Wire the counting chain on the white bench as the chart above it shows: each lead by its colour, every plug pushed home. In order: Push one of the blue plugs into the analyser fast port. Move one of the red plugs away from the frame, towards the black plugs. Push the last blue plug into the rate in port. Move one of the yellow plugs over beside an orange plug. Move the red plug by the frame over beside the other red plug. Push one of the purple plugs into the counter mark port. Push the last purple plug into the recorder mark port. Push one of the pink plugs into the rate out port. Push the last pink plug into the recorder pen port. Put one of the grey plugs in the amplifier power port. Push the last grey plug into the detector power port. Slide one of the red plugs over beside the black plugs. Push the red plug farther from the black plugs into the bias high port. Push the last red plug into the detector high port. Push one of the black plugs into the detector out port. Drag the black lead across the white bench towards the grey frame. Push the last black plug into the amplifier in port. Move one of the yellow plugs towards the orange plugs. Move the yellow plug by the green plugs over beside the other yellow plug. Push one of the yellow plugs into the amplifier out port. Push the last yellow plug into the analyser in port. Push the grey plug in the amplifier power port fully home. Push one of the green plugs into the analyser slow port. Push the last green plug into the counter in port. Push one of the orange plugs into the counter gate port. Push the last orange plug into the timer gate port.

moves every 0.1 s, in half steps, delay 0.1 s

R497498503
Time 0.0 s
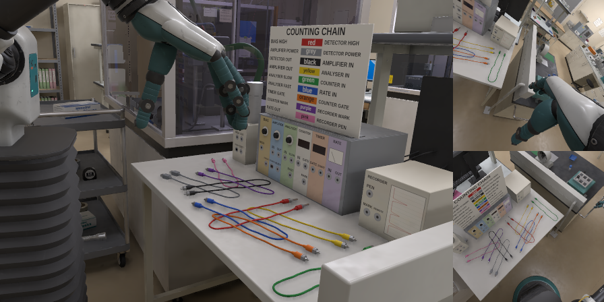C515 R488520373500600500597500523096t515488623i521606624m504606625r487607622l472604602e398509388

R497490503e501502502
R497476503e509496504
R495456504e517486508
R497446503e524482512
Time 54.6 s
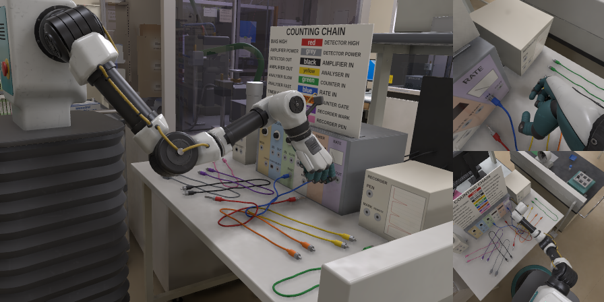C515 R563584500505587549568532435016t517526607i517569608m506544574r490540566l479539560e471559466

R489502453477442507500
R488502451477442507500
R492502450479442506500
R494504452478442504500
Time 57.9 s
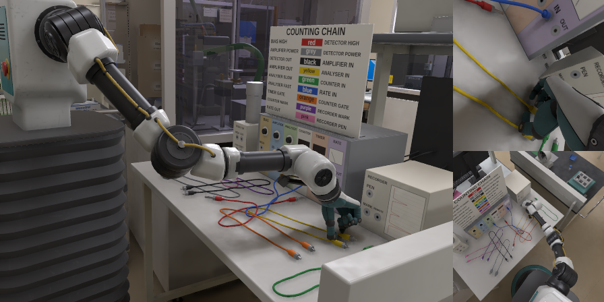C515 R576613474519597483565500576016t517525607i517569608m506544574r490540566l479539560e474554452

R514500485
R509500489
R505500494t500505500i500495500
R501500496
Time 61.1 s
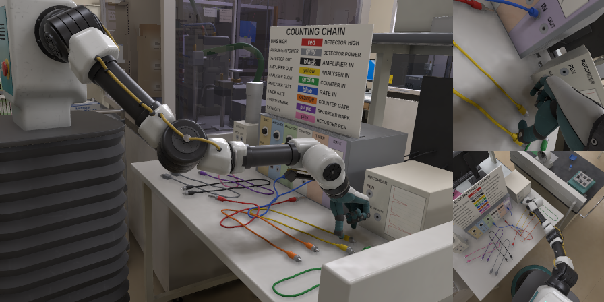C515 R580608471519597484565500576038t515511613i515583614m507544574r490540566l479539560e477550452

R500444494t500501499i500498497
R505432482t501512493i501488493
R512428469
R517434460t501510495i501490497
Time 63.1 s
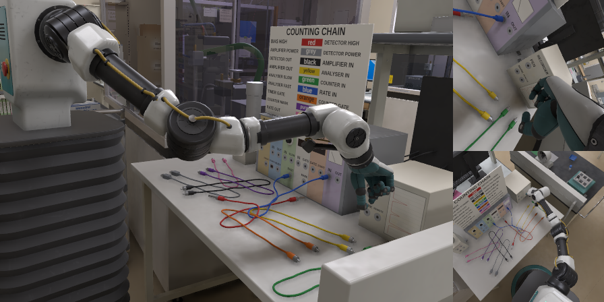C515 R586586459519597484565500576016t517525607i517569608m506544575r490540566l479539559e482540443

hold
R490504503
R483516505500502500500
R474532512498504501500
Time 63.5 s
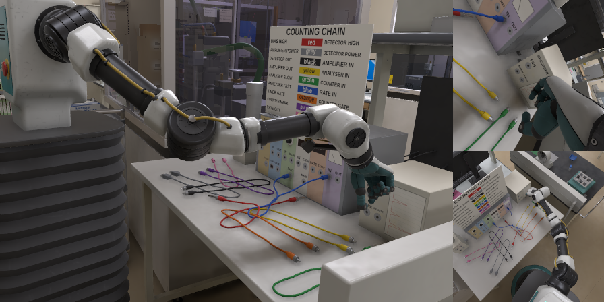C515 R585587459519597484565500576016t517525607i517569608m506544575r490540566l479539559e482540443

R470544517498504501500
R469552523498504501500
R472550527500506500500
R481538526502506499500
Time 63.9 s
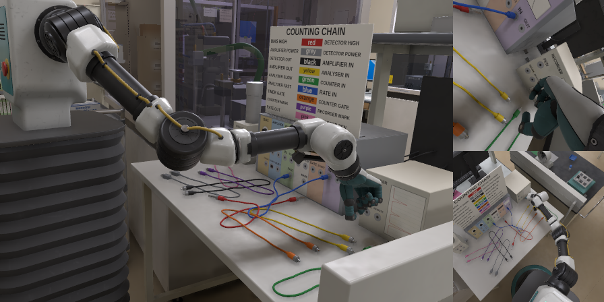C515 R580596462518597482567501574016t517525607i517569608m506544575r490540566l479539559e477546442

R489522520
R495510512501502498500
hold
hold
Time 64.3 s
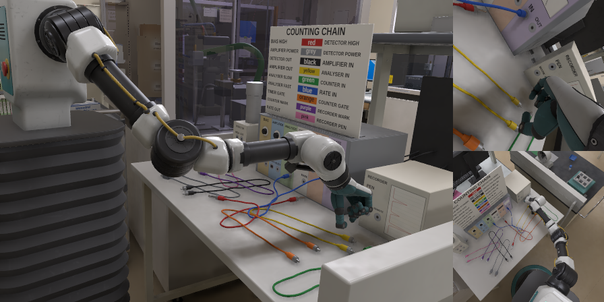C515 R578602466518597483569500572016t517525607i517569608m506544575r490540566l479539559e475550444

hold
hold
hold
hold
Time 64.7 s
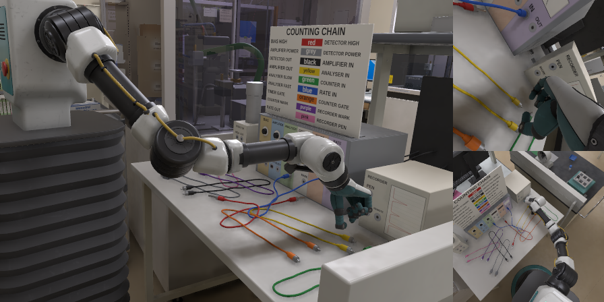C515 R578602466519597483569499572016t517525607i517569608m506544575r490540566l479539559e475550444

hold
hold
R499506504500502500500
R500518508500504500500
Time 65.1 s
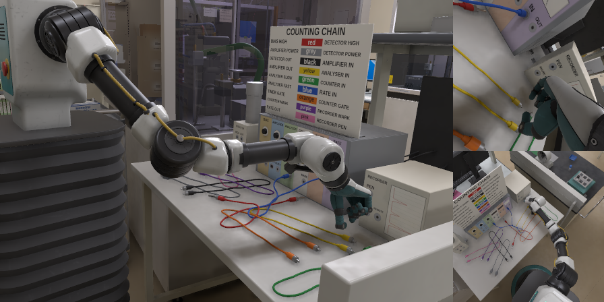C515 R578602466519597483569500572016t517525607i517569608m506544575r490540566l479539559e475550444

R502532514498506501500
R503538516498508501500
R500538515
R498532509
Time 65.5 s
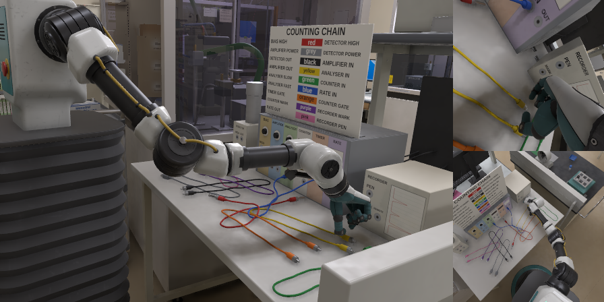C515 R579608468517597481572501569016t517525607i517569608m506544575r490540566l479539559e475552450

R499522502
R498514501
R496504501
Rt500500499
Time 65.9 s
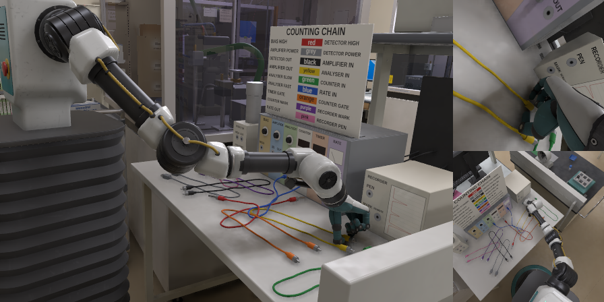C515 R579614469517597481573500569016t517525607i518569608m506544575r490540566l479539559e476552455

Ri499500500
Rt500505500i500495501
R496500499
R496500499
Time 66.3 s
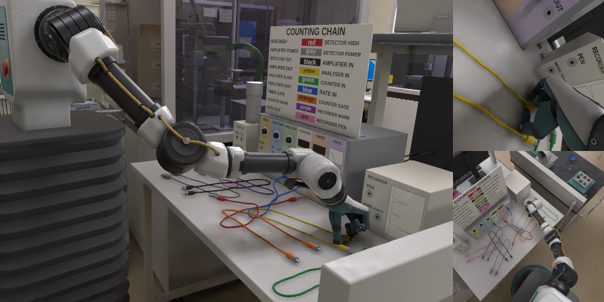C515 R579614469518597481573500569014t517526606i517568607m506544575r490540566l479539559e476552455

Ri501495500
Rt500501500i500495500
Rt500502500
Rt500503500i500496501
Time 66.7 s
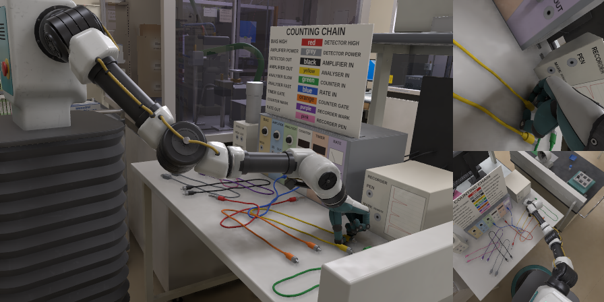C515 R580614469518597481573500569007t517530607i518561607m506544574r490540566l479539559e476552455

Rt500504500i500496501
Ri500498501
Rt501504497i501496497m500500499r500500499
Rt502510494i502490494m500500497r500500497l500500498
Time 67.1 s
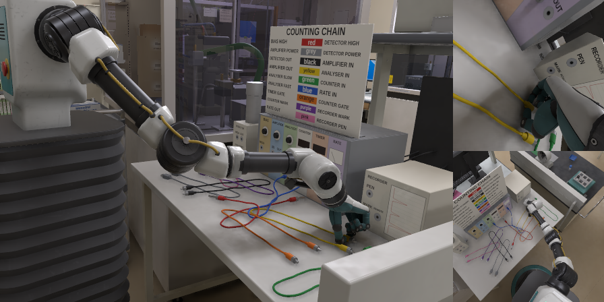C515 R580614469518597481573500569003t517533607i518559608m506544574r490540566l479539559e476552455

Rt502515491i503486491l500500497
Rm500500497r500500497
Ri503485492m500500497r500500497l501500497
Rm500500497r500500497
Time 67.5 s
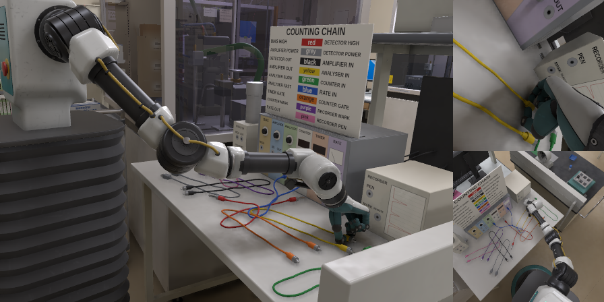C515 R580614469518597481573500569001t517535605i519558607m506544571r490540563l479539557e476552455

Rt502513494m500500497r500500497l501501498
Rm500500497r500500497l500500498
hold
Rt502514493m500500497r499501498l500501498
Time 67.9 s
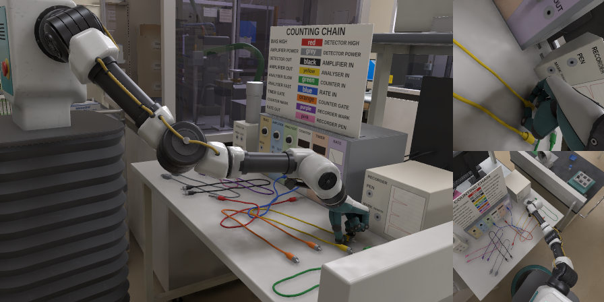C515 R580614469518597481573500569001t517535605i519558607m507544567r491540559l479540554e476552455

hold
Rm500500497l500501499
Rm500501498r500501499l500501499
hold
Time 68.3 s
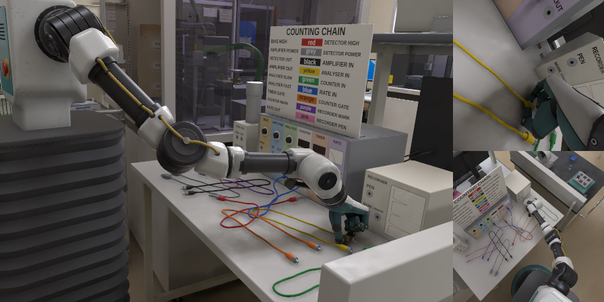C515 R580614469518597481573500569001t517535605i519557607m507544564r490541558l479541552e476552455

hold
R496494499r500501499l500501499
R494488500
R490478501t502513494i503486492r500502499
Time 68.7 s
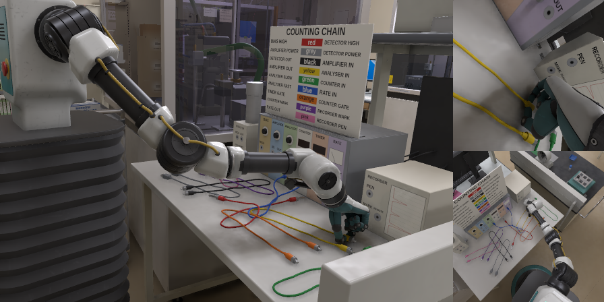C515 R579614469517597481573500569001t517535605i519558607m507545563r490541557l478542551e476552455

R484468503t501508496i502490494m500500499
R466464506499498498500t501505498i502493496
R448468509499496498500
R431482512500494500500i501492496
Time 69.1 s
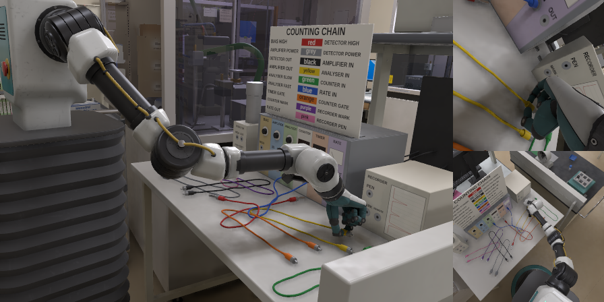C515 R576609470518597481572500569002t517534606i519558607m507545562r490543556l478542551e473554449

R420494511500492500500t501508496i501491494
R423510506501492502500t501510495i501489493
R435518498501494502500t501512494i502488492
R452522493t502513494i503487492
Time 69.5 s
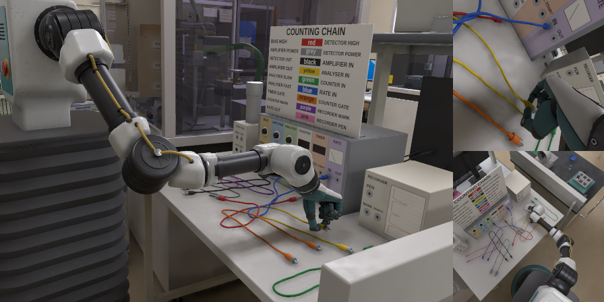C515 R562609472519596481569500572002t518534606i518557607m507545562r490543556l478542551e462556435

R464520492
R477514494t502508497i498492495
R486508496t502505498i501494497
R492502500
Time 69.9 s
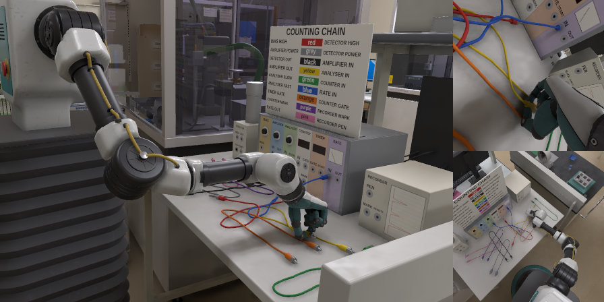C515 R554613470519597482568500573002t518534606i519557607m507545562r490543556l478542551e457556430

R496498501500498500500t501508497i500492497
hold
R498496501
hold
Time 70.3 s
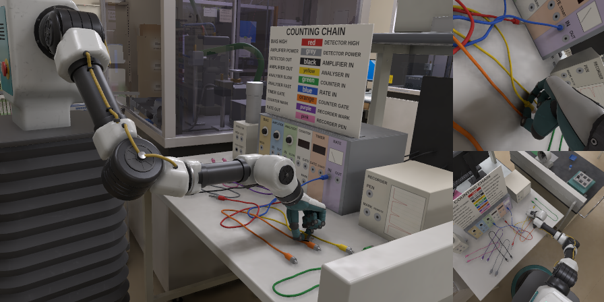C515 R553614470519597482568500574002t518534606i518557608m507545562r490543556l478542551e456556429

hold
hold
R498496501m500500501
R498494501t500503498i500498498m500499504r500498502l500499501
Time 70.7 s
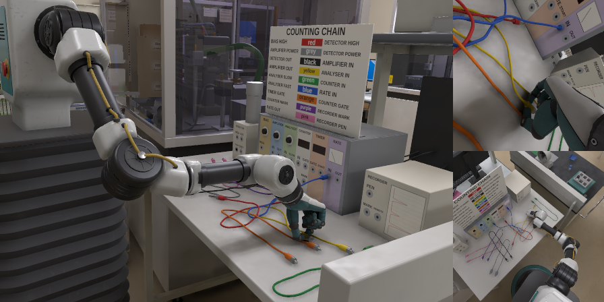C515 R553614470519597482568500574002t518534607i518557608m507545562r490543556l478542551e456556429

Rt499496500i499506499m500498507r500498506l501498506
Rt500492501i499511500m500499507r500497507l501497507
Rt500492501i499511500m500500506r500499508l501498507
Ri499506500m500501506
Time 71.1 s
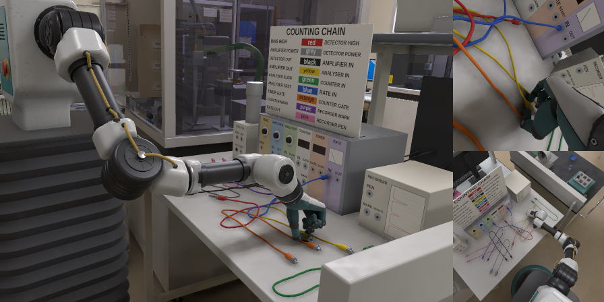C515 R553613470519597482568500574008t517530607i518563608m507543569r490541561l479540556e456555428

Rt500498499r500500502
Rr500500501
hold
hold
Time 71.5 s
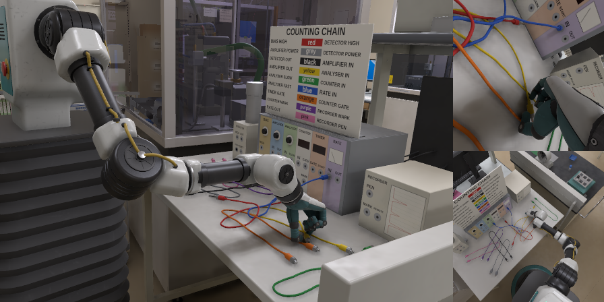C515 R553613470519597482568500574016t517525606i517569608m507544574r490540566l479539559e456555428

hold
R501494502
R501490502
R498478501
